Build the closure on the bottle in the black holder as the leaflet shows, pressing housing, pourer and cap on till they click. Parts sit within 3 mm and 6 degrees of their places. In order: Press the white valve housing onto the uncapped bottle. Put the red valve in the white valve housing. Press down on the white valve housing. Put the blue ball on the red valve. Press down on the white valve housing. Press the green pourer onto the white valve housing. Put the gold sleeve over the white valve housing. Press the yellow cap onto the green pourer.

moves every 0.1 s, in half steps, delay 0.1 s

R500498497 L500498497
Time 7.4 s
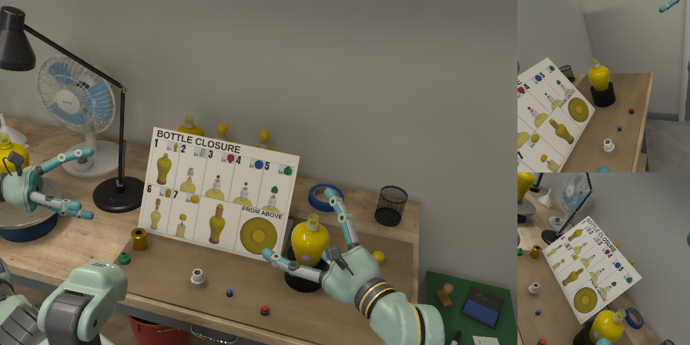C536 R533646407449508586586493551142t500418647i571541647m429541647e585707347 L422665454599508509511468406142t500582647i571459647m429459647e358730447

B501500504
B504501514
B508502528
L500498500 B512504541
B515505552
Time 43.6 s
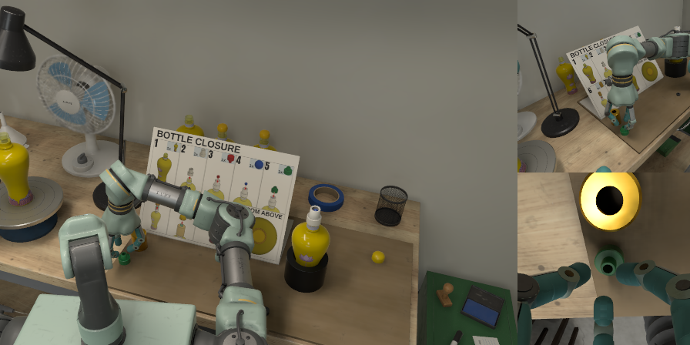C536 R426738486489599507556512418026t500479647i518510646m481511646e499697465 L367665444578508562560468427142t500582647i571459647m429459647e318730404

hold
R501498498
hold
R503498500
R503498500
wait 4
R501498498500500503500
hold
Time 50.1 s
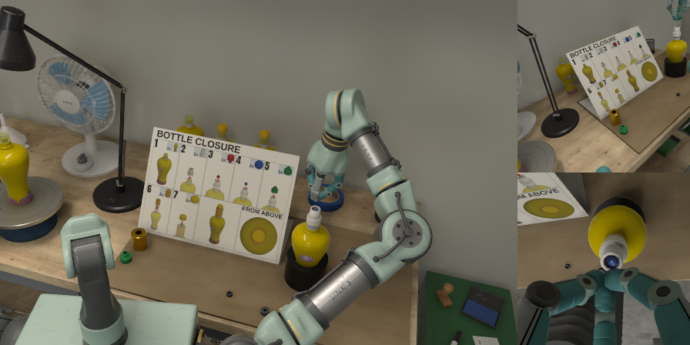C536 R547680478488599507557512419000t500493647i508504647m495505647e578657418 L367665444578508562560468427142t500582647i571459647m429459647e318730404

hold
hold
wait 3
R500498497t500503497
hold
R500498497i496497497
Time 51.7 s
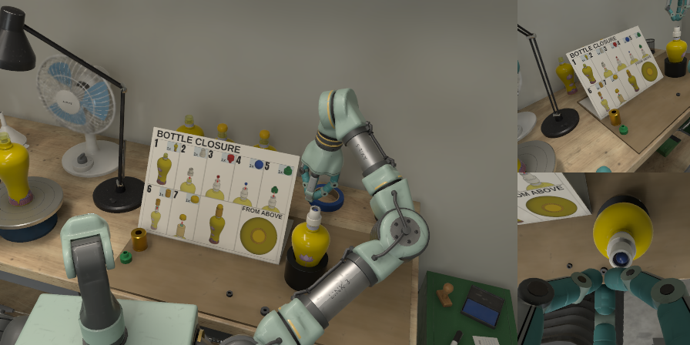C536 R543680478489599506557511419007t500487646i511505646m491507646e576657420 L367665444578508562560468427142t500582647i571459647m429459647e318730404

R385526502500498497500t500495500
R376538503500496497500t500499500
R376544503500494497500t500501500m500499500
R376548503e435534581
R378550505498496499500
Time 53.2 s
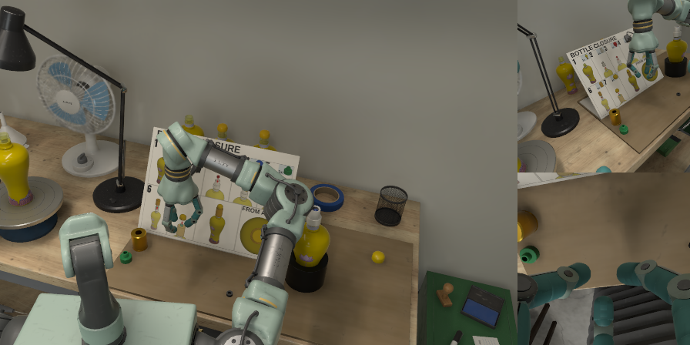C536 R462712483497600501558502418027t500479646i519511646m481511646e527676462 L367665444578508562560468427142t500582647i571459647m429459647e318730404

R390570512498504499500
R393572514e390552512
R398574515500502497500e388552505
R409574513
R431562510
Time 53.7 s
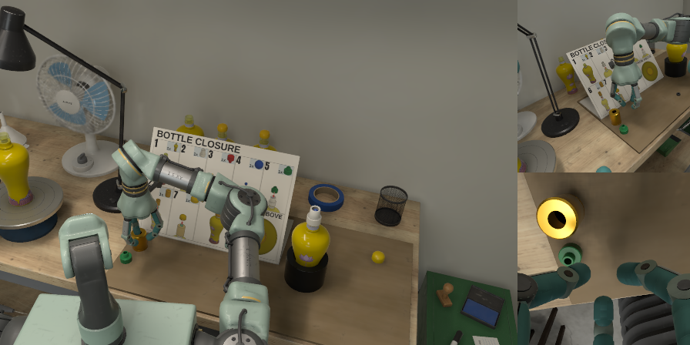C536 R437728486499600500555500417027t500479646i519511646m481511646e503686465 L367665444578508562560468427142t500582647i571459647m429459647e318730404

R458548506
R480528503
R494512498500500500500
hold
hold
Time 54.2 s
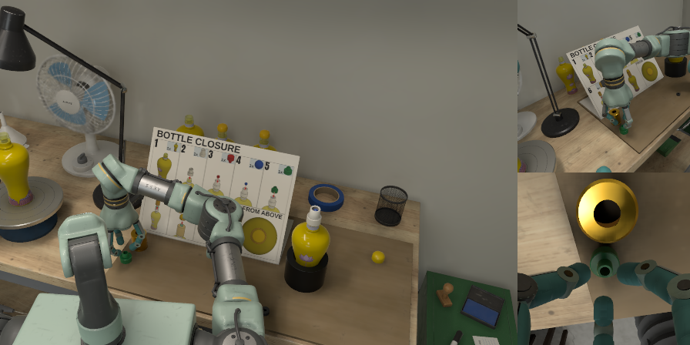C536 R427739488500600500555500417027t500479646i519511646m481511646e492692465 L367665444578508562560468427142t500582647i571459647m429459647e318730404

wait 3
R504496498
hold
R504496498
hold
hold
R504512498
R504526498500500503500
R504530498
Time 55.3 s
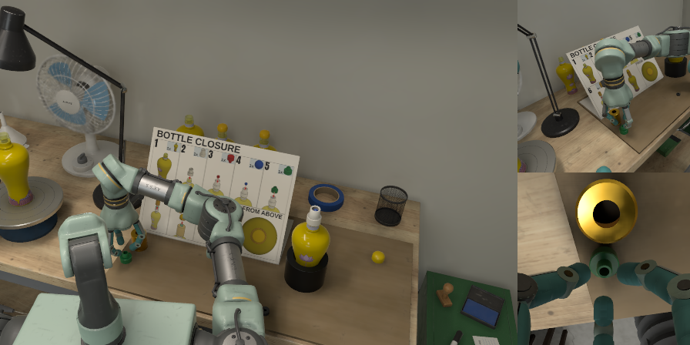C536 R427739488501600500555500417027t500479646i519511646m481511646e493692465 L367665444578507562560468427142t500582647i571459647m429459647e318730404

R504522498t500503500i498499500m503498500
R503512500t500504500i497498500m504498500
R501506498t500504500
Rt500504500i497498500m504498500
Rt500504500i497498500m504498500
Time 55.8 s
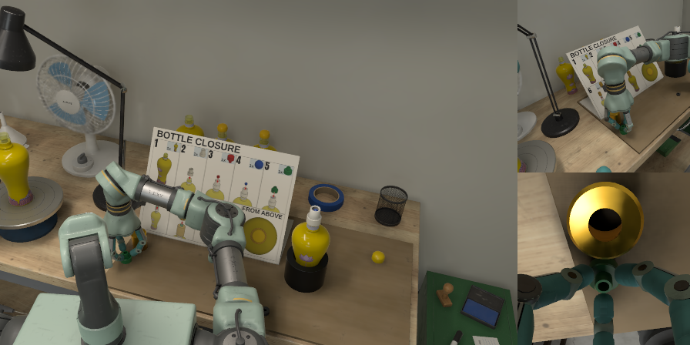C536 R428744488499600500555500417020t500482646i516509646m484509646e494696465 L367665444578508562560468427142t500582647i571459647m429459647e318730404

R502498497t500504500i497498500m504498500
Rt500504500i497498500m504498500
Rt500499500i499500500m504498500
Rt500503498i496498498m504498498
Rt500507496i491496495m508495495
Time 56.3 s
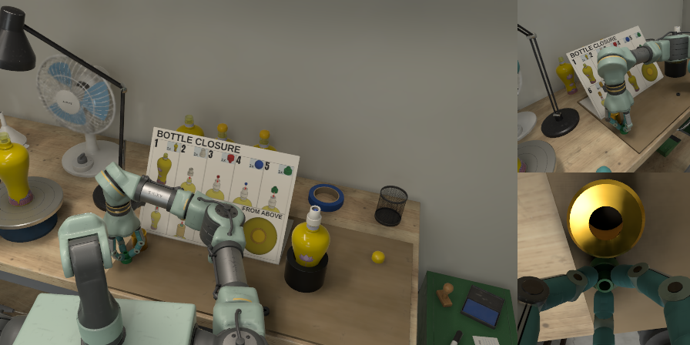C536 R427744488499600500555500417014t500485647i514508647m488507647e494696465 L367665444578508562560468427142t500582647i571459647m429459647e318730404

R504492498t500509496i490494494m509495494
R504478498t500506497i492496496m507496496
R514458495
R530442493500498500500
R554430491500496500500i492495496
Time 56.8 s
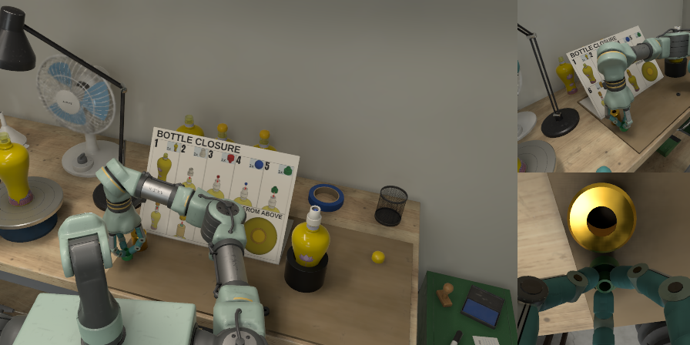C536 R429740488499600500555500417011t500487646i513507646m489506646e494694465 L367665444578507562560468427142t500582647i571459647m429459647e318730404

R577422488500494500500
R592418485500494500500e578452500
R601418484500492500500t500506498m508496496
R604420486t500507497i491495495
R607424489501494498500t500508496i490494494m510495494
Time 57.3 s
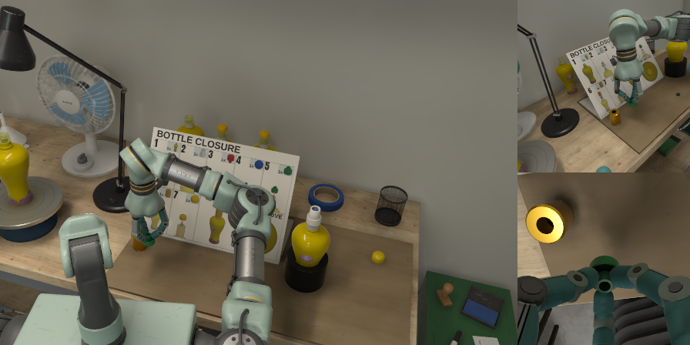C536 R447723486499600500559501419011t500487646i513507646m489506646e510684465 L367665444578508562560468427142t500582647i571459647m429459647e318730404

R610426488501494498500i489494494
R611430490502494497500t500508496m510494494
R613434491i489493494
R614436492501496498500e584456463
R614436492e583458458
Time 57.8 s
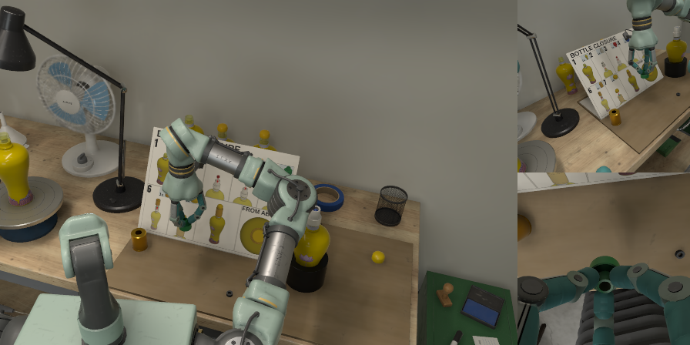C536 R471708484500600502562501422011t500487646i513507646m489506646e531671459 L367665444578507562560468427142t500582647i571459647m429459647e318730404

R614436489501496498500e579458452
R614436489498496499500
R614436486
R615436488497496500500
R617440486497494500500
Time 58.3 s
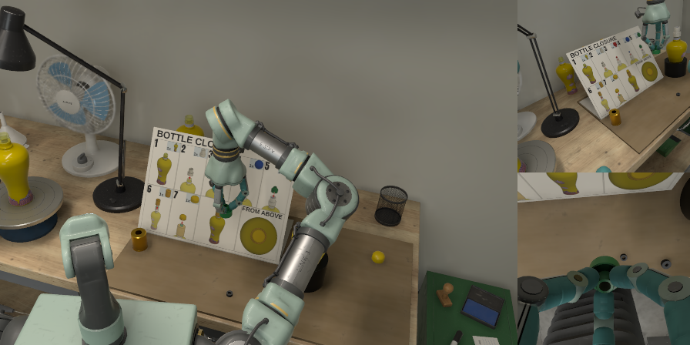C536 R496694482501600502564501423011t500487646i513507646m489506646e550662448 L367665444578507562560468427142t500582647i571459647m429459647e318730404

R618444487497494500500
R621450487499494502500
R623456488500494500500
R625464488500494500500
R624472489498494499500
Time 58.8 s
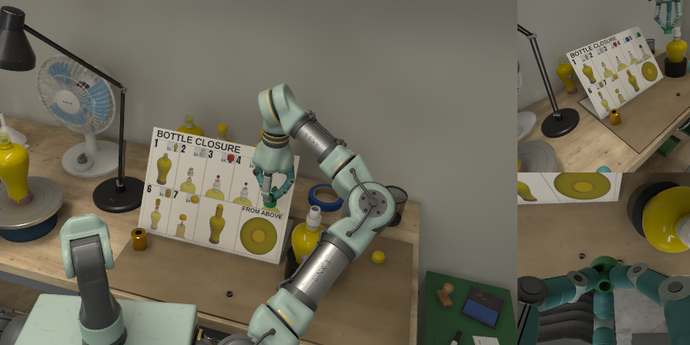C536 R523683480500600500568500427011t500487646i513507646m489506646e564653432 L367665444578507562560468427142t500582647i571459647m429459647e318730404

R621478490500494500500
R604488492500494500500
R580498494e522504474
R549504495501496498500e514508488
R524502495e507506498
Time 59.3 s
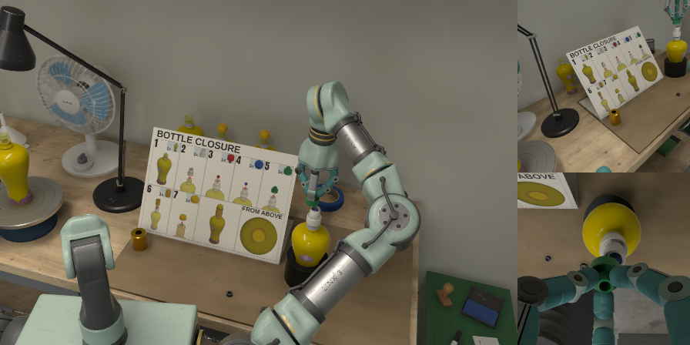C536 R546680478499600500571501429011t500487646i513507646m489506646e572650420 L367665444578508562560468427142t500582647i571459647m429459647e318730404

hold
R501498498
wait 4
R500498497
hold
hold
R499508494
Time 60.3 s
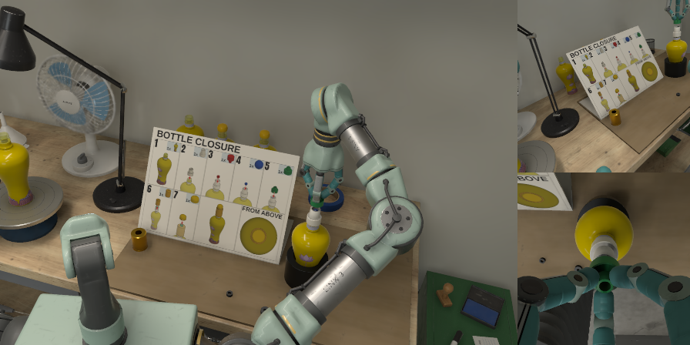C536 R548680479500600500571500430011t500487646i513507646m489506646e573651419 L367665444578508562560468427142t500582647i571459647m429459647e318730404

R499518494
R499526494
R500526497
R500526497
R501524498
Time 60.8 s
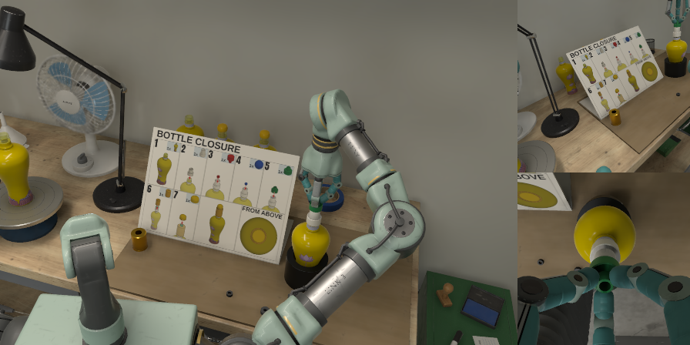C536 R547684478500600500571500430011t500487646i513507646m489506646e575654420 L367665444578508562560468427142t500582647i571459647m429459647e318730404

R500524497
R501522496
R502530497t501508496m509495495 L501498498
R503536500i489494494m510494494
hold
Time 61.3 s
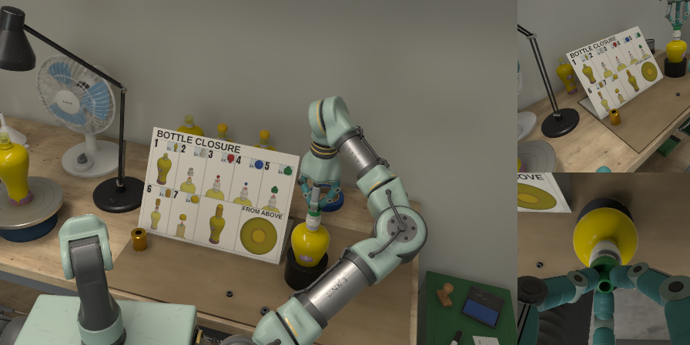C536 R547687478500600502571501430011t500487645i513507645m490506645e576656419 L367665444578507562560468427142t500582647i571459647m429459647e318730404

R506532499
R506522499
R505510496
R504498498
R502488497
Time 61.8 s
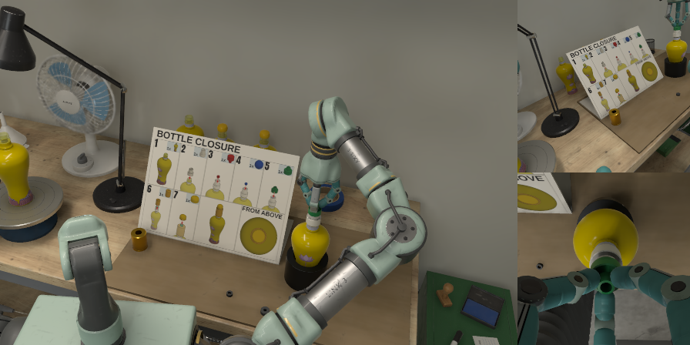C536 R547687478500600502571501430011t500488645i513507644m490507644e576656420 L367665444578507562560468427142t500582647i571459647m429459647e318730404

R501486496
hold
R499490494
hold
hold
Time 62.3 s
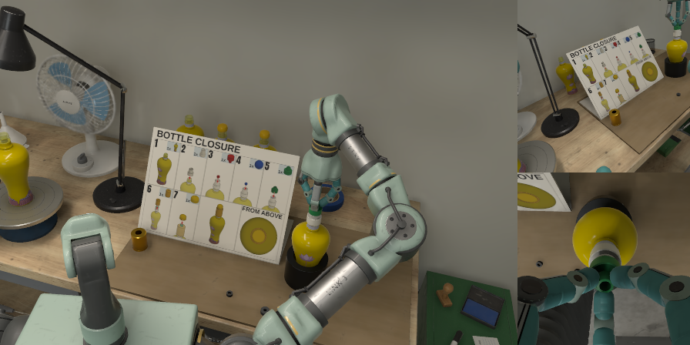C536 R547687478500600500571500430011t500487645i513507645m489506645e576655419 L367665444578508562560468427142t500582647i571459647m429459647e318730404

Ri489494495m510495495
R501498498t500504499i495497498m505497498
R500502497t500499500i500500499m500500499
R500502497t500498500i501501500m499500500
Rt500498499i502501499m498501499
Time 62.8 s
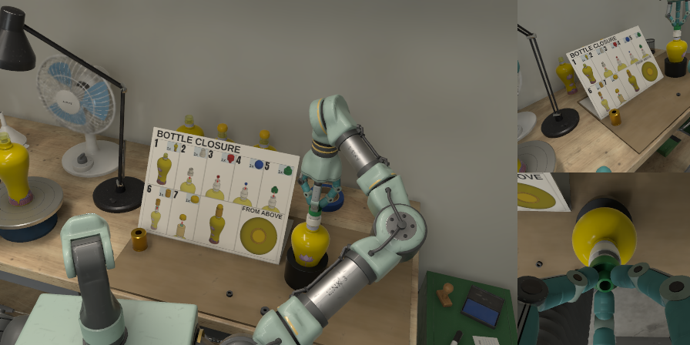C536 R547687478500600500571500430013t500486646i514508646m489507646e576655419 L367665444578508562560468427142t500582647i571459647m429459647e318730404

hold
hold
hold
R498488499t500494501i503502501m494503501
R492476501500498500500t500485501i511507501m486508501
R468474508500492500500t500483501i513508501m485509501
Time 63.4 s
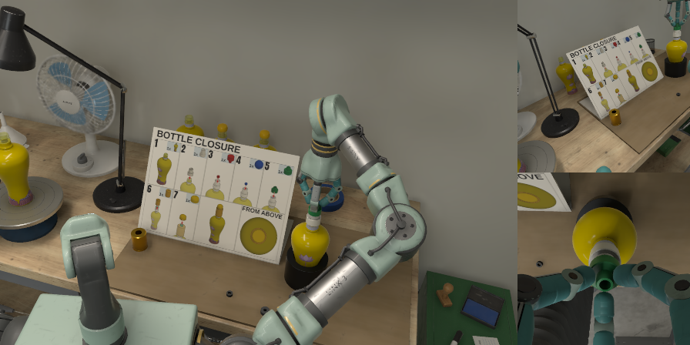C536 R547686478500600500571500430021t500481646i517509645m484509645e576655420 L367665444578508562560468427142t500582647i571459647m429459647e318730404

R444484517500484500500i511507501m488507501
R415500528500478500500
R399514533500474500500t500498500
R386528534501474498500e444514573
R384536530501474498500e443522575
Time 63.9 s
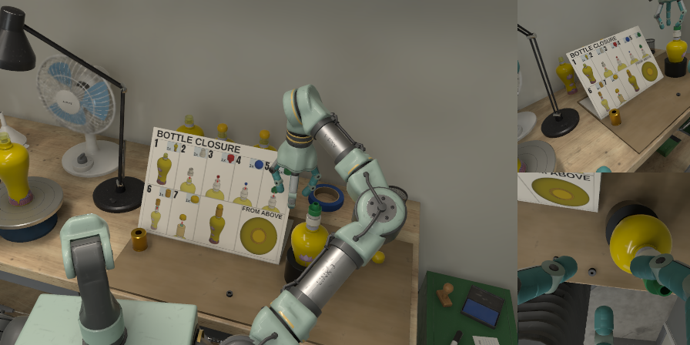C536 R531685484500600500581500441052t500466646i529517646m471517646e568652427 L367665444578508562560468427142t500582647i571459647m429459647e318730404

R382542526500476497500e438528574
R385546522498476499500
R383548521500478500500
R384550520500480500500
R385552518500482500500
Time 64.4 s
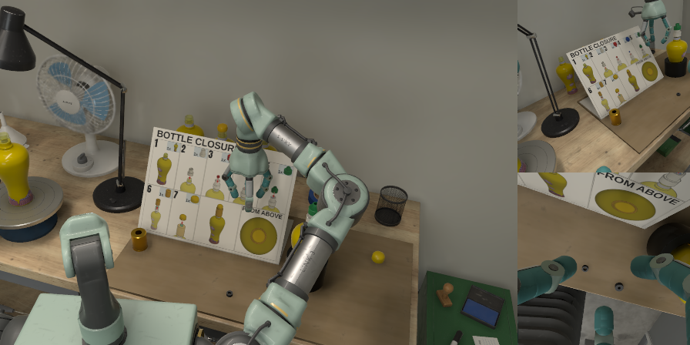C536 R504695490502600500590498457052t500466646i530517647m471517646e554657443 L367665444578508562560468427142t500582647i571459647m429459647e318730404

R387552516500484500500
R388552515500486503500
R388554515500488503500
R388556515500490503500
R386556514500490503500e406546541
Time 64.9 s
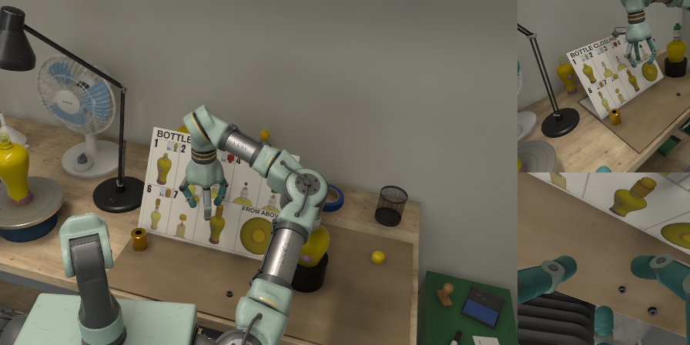C536 R478708495502600499595498468052t500466646i530517647m470517646e536664455 L367665444578508562560468427142t500582647i571459647m429459647e318730404

R387554512500490503500e405548535
R387554512500488503500
R388552515502486501500
R388554515503484502500
R392554513502484501500
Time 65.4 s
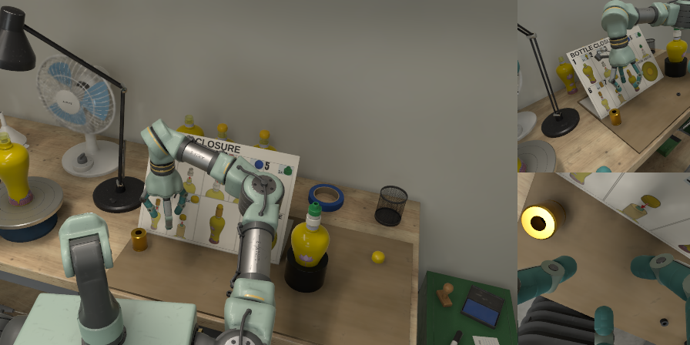C536 R452721498501600499597499476052t500466646i530517647m470517646e514673463 L367665444578508562560468427142t500582647i571459647m429459647e318730404

R402552513502484501500
R427546510502486501500
R454538505502490501500
R479524501
hold
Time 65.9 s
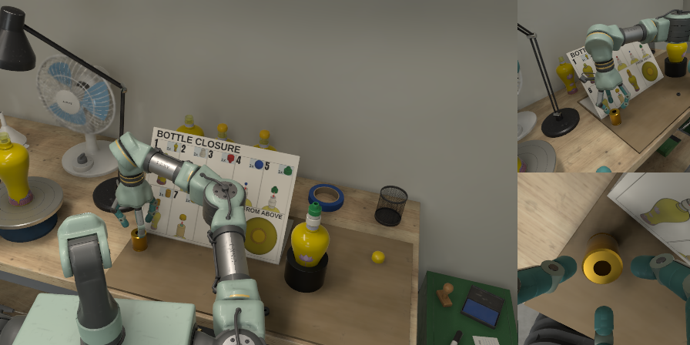C536 R434732501501600500599499486052t500466646i530517647m470517646e495679464 L367665444578507562560468427142t500582647i571459647m429459647e318730404

hold
hold
hold
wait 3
R505496496
hold
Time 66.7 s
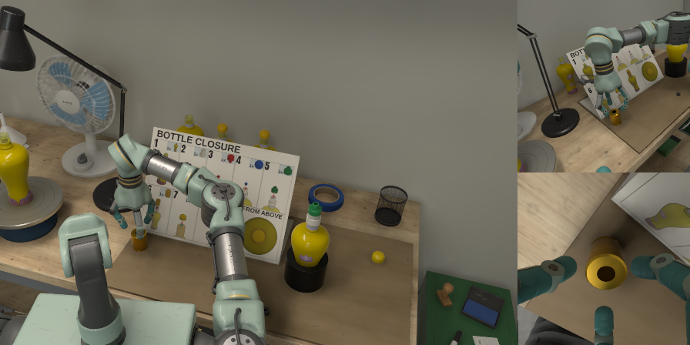C536 R434732501500600500599500487052t500466646i530517647m470517646e493680464 L367665444578508562560468427142t500582647i571459647m429459647e318730404

hold
hold
R502518497
R504536498
R504542498
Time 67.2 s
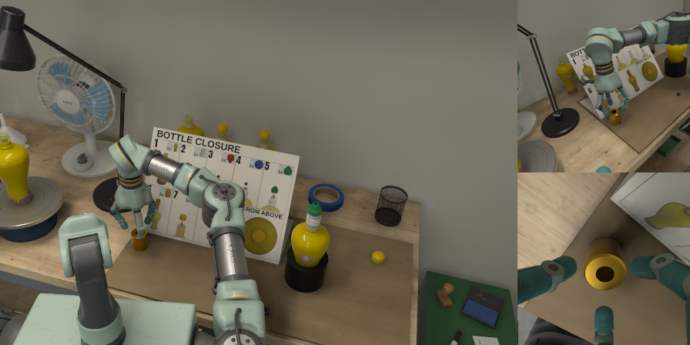C536 R434734501500600500599500487052t500466646i530517647m470517646e494681464 L367665444578507562560468427142t500582647i571459647m429459647e318730404

R504532498t500504500i497498500m503498500
R502518497i496498500m504497500
R502508497t500504500i496498500
Rt500504500i496498500m504498500
Rt500504500i496498500m504498500
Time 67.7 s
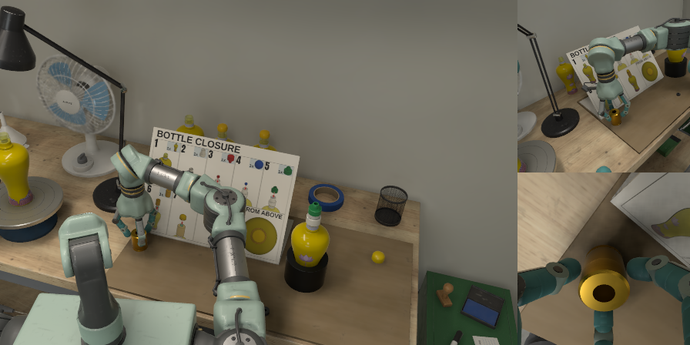C536 R434740501500600500599500487044t500470646i526515646m474515646e495685465 L367665444578508562560468427142t500582647i571459647m429459647e318730404

Rt500504500i496498500m504498500
Rt500504500i496497500m504498500
R502498497t500502499i497498499m503498499
R502496497t500505498i492495497m507495497
R502484497t500509496i488493494m512493494e497504498
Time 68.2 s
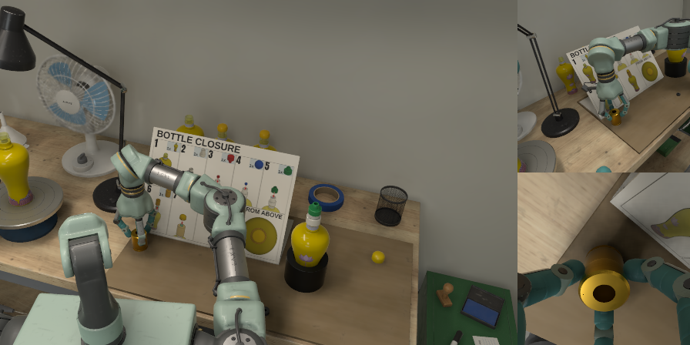C536 R434740501500600500599500487038t500473647i524513647m477514647e495685465 L367665444578508562560468427142t500582647i571459647m429459647e318730404

R505468496i488493494e497490498
R520448493i488494495
R539432489t500509497m511494496
R563420483
R579414480
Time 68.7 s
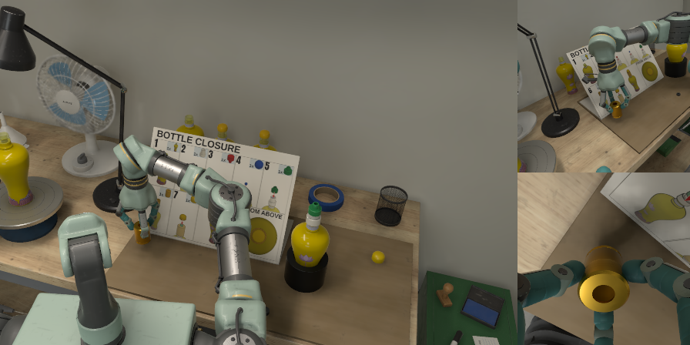C536 R438731500500600500599500487036t500474646i523513646m478513646e498681465 L367665444578507562560468427142t500582647i571459647m429459647e318730404

R591414477
R597416476
R601420474500500500500
R603424474502500501500
R606428473e590462471
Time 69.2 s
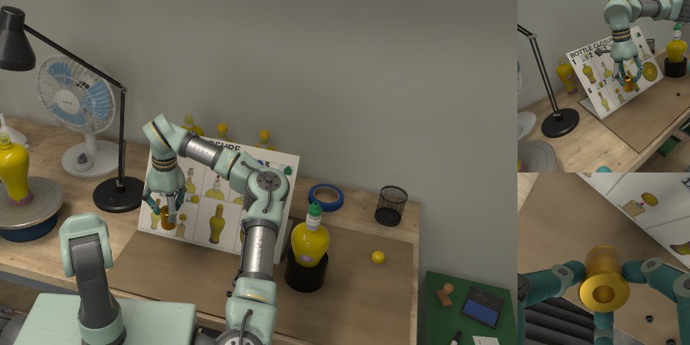C536 R459713496500600501599500487036t500474646i522513646m478513646e517669462 L367665444578507562560468427142t500582647i571459647m429459647e318730404

R608430474
R608432474
R608432474
R609432473500502500500
R611432474
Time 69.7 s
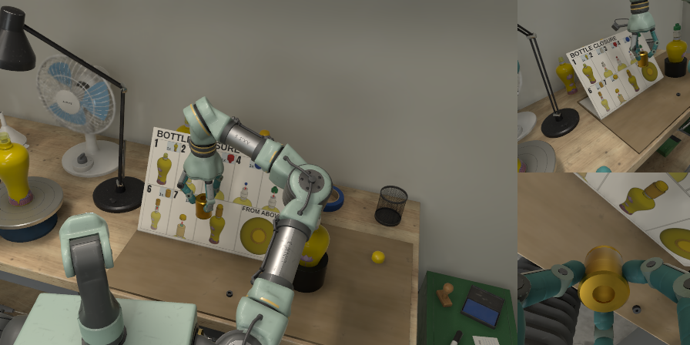C536 R482698491499600501599501487036t500474646i522513646m478513646e537659453 L367665444578507562560468427142t500582647i571459647m429459647e318730404

R611432474
R611434477
R608434477
R608434477498500499500
R611436477e539464442
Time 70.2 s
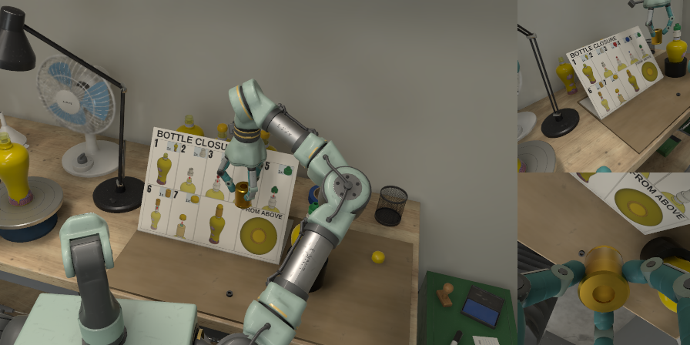C536 R507683486499600501599501486036t500474646i522513646m478513646e553650440 L367665444578507562560468427142t500582647i571459647m429459647e318730404

R614440476498500499500
R618450477
R620460478498500499500m511493495
R619476480
R611490480
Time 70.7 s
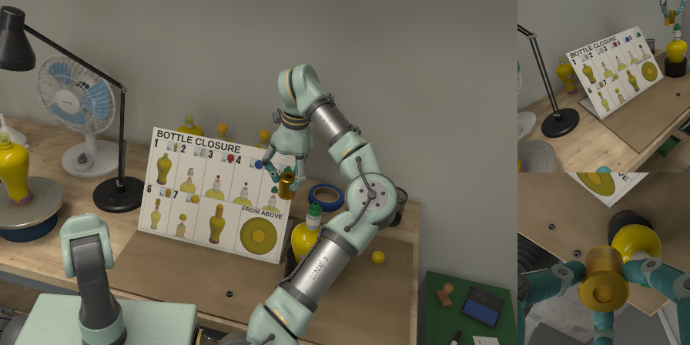C536 R532672481499600500599501486036t500474646i522513646m477513646e562642425 L367665444578507562560468427142t500582647i571459647m429459647e318730404

R589504485
R561512489
R533512493
hold
hold
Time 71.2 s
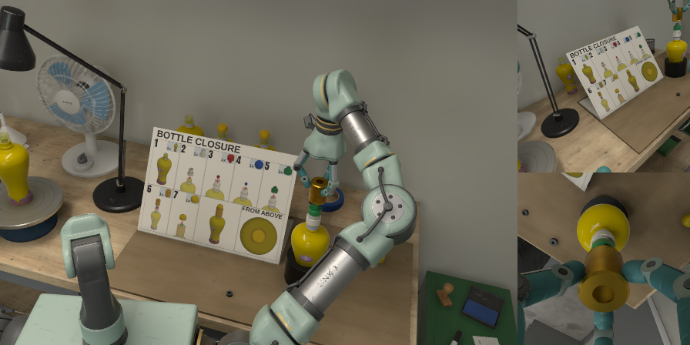C536 R548673479500600500599500486036t500474646i522513646m477513646e569643418 L367665444578508562560468427142t500582647i571459647m429459647e318730404

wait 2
R501498498
hold
R501502498
R498508496
R498520496
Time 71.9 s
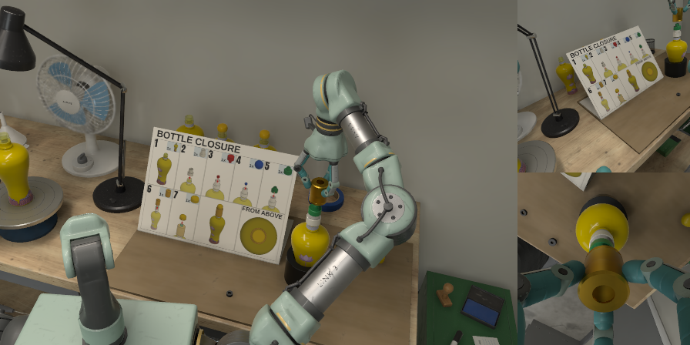C536 R548674479500600500599500486036t500474646i522513646m477513646e569643418 L367665444578508562560468427142t500582647i571459647m429459647e318730404

R498534496
R500544497
R500550497
R501548498
R501542498
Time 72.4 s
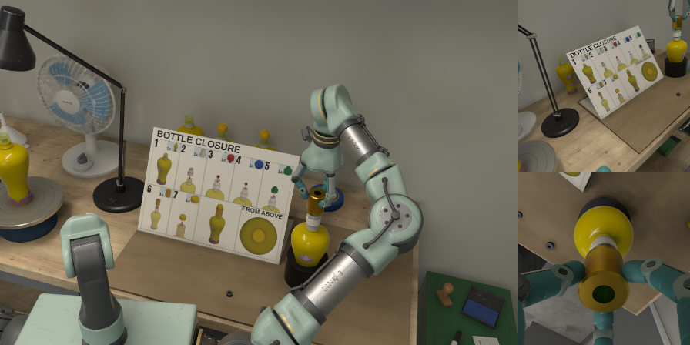C536 R547682479500600500599500486036t500474646i522513646m477513646e573648418 L367665444578508562560468427142t500582647i571459647m429459647e318730404

R502534497
R500530497e511528509
R501526496e511530509
R501524498e507522508
R501516498t500504499i494497498m505496498
